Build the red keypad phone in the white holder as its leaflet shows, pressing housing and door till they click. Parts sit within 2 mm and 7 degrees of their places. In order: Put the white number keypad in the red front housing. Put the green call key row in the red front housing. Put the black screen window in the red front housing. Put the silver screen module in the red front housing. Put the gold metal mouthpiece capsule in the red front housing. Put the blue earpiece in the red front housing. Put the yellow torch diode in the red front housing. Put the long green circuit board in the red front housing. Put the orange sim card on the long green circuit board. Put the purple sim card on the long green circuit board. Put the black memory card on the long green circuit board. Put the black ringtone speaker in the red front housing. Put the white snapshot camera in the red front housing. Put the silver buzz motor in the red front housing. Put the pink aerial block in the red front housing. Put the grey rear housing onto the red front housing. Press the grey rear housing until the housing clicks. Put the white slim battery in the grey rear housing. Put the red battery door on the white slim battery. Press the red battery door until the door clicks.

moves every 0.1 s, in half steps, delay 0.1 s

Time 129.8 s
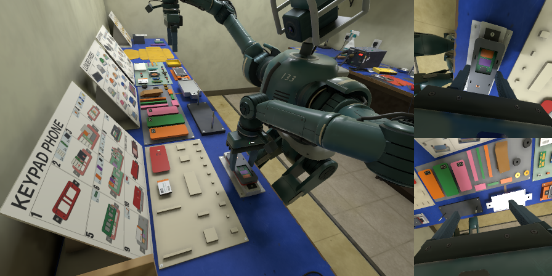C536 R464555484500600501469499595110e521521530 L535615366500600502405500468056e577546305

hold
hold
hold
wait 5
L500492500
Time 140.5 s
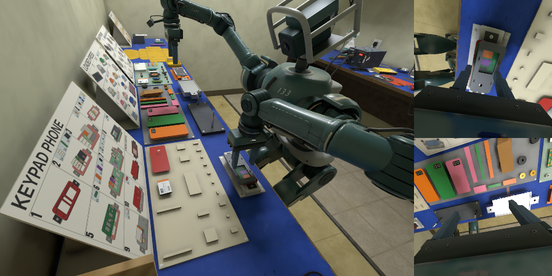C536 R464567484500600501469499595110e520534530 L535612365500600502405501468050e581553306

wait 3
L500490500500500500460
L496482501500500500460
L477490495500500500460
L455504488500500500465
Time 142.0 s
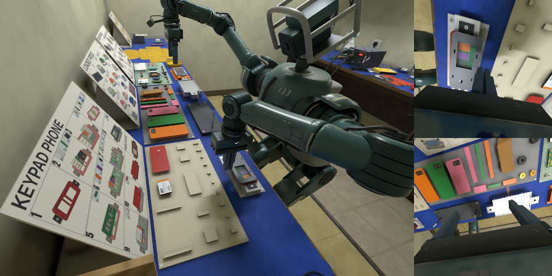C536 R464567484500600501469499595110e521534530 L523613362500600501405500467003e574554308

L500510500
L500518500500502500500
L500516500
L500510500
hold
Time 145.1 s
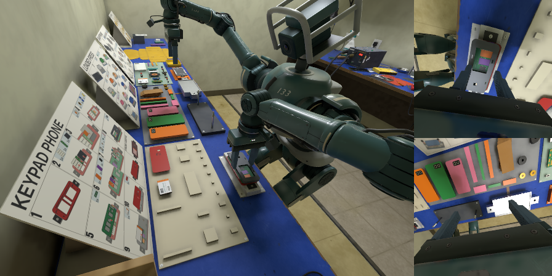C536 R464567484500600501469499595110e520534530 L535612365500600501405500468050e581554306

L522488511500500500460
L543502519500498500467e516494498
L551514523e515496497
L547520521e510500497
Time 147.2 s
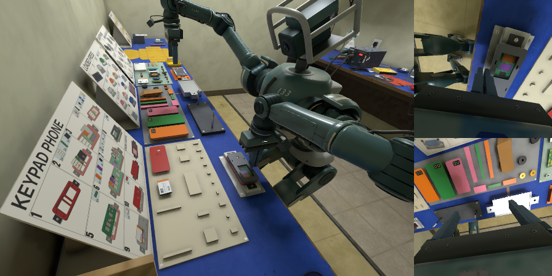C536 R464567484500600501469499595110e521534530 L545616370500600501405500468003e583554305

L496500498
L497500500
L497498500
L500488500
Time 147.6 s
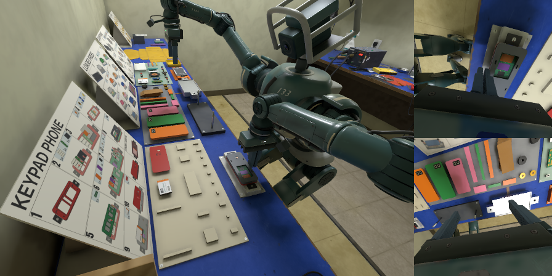C536 R464567484500600501469499595110e521534530 L544616369500600501405500468003e582554305

L499478498500500500540
L484478492500500500540
L467486484500500500540
L457494481500500500540
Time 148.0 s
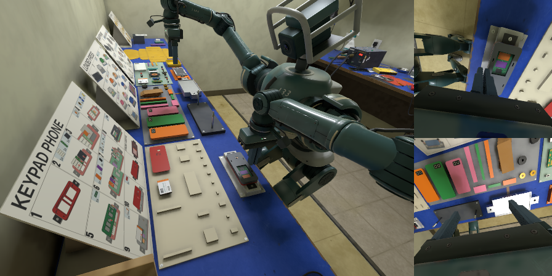C536 R464567484500600501469499595110e520534530 L543613369500600501405500468003e583553305

L460500482500500500540e490498503
L476502487500500500540
hold
hold
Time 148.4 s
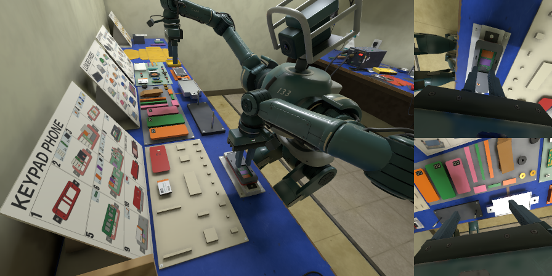C536 R464567484500600501469499595110e521534530 L535612365500600502405501468028e581553306

hold
L498500501
hold
hold
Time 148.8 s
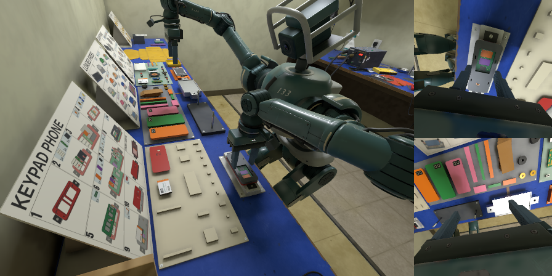C536 R464567484500600501469499595110e521534530 L535612365500600502405500468050e581553306

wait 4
L500502503
L497504507
hold
hold
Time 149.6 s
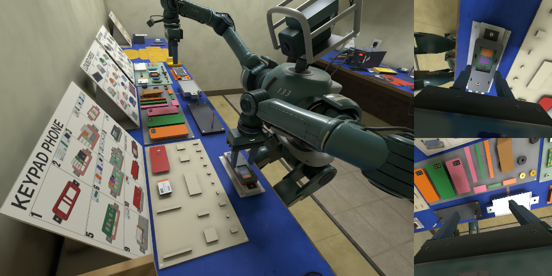C536 R464567484500600501469499595110e521534530 L535613366500600502405500468050e580553306

hold
L500500500500500500488
hold
hold
hold
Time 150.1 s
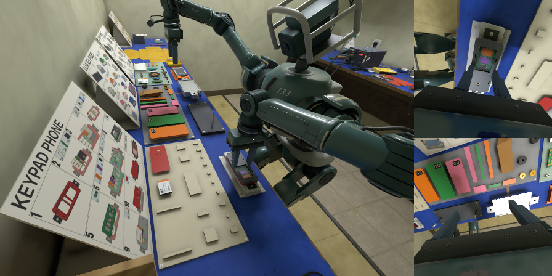C536 R464567484500600501469499595110e521534530 L534613366500600501405500468038e580553306

L500502500
L500506500
L500508500
L500508500
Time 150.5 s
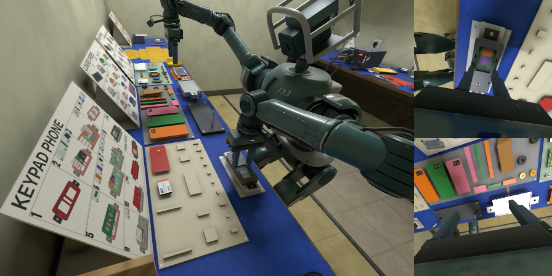C536 R464567484500600501469499595110e521534530 L534614366500600501405500468038e579553306

L500506500
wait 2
L500510500
L500518500
L500522500
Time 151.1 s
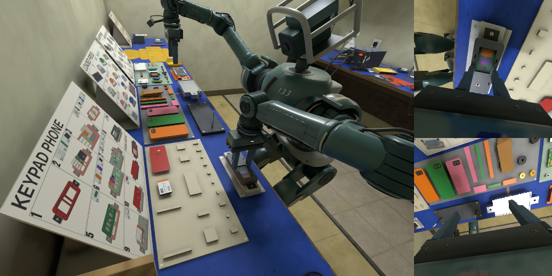C536 R464567484500600501469499595110e520534530 L534614366499600501405500468038e579554306

L502524499
hold
hold
L500526500
L500528500
L502530499
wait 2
L502506499
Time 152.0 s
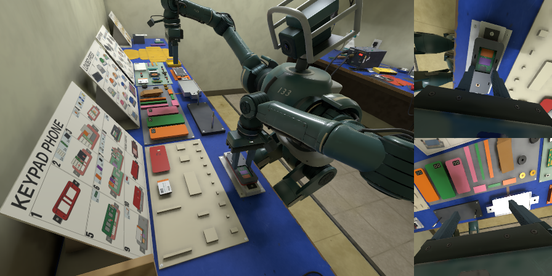C536 R465567485499600501469499595110e520534530 L534615366499600501405500468038e579554306

L502484499
L501480502
L501488502
hold
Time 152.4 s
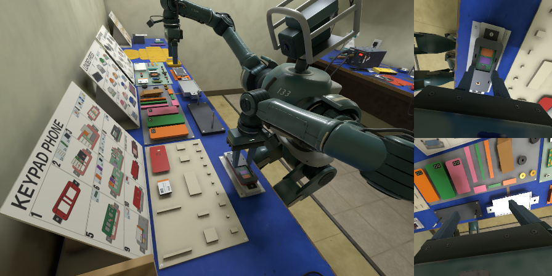C536 R464567484500600501469499595110e520534530 L535612366500600501405500468038e580553306

hold
hold
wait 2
L477498492e494494502
L454496483500498500500e483492507
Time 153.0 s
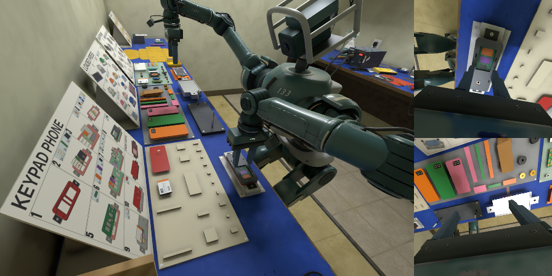C536 R464567484500600501469499595110e521534530 L534612366500600502405500468038e580553306

L434496476e473496510
L420498471500498500500e463498514
L412500469
L413502471500498500500
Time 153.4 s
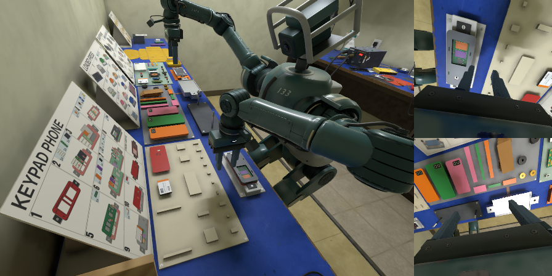C536 R464567484500600501469499595110e521534530 L519611360500600502406501467038e574552308

L413506471
L412508469500498503500
L411510467500498503500e451504525
L414510468
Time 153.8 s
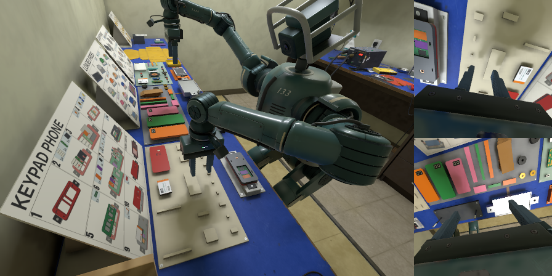C536 R464567484500600501469499595110e521534530 L499612354500600502406501465038e564554313

L413514471500498500500
L414516472
L428516475500498503500
L447512481
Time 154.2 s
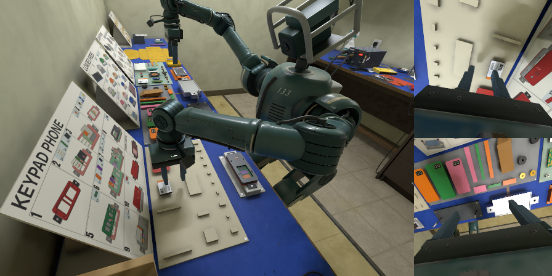C536 R464567484500600501469499595110e521534530 L481615347501600502407501464038e552556320

L470506489
hold
hold
hold
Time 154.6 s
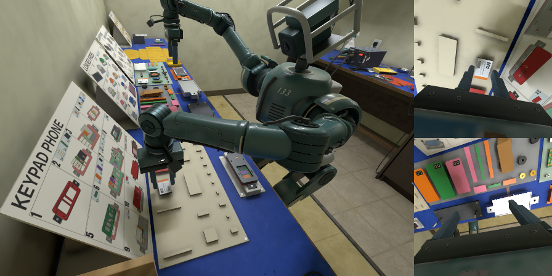C536 R464567484500600501469499595110e521534530 L476617345500600502407500464038e547558323

hold
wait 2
L500508500
L500516500
L500516500
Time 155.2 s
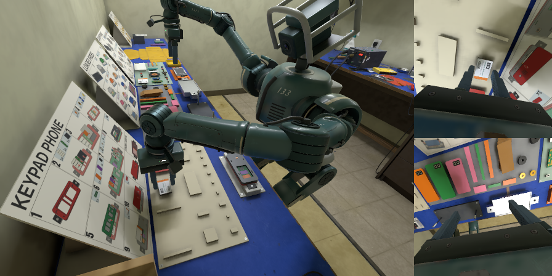C536 R464567484500600501469499595110e520534530 L476618345499600502407500464038e547558323

L500510500
hold
hold
L500500500500498500497
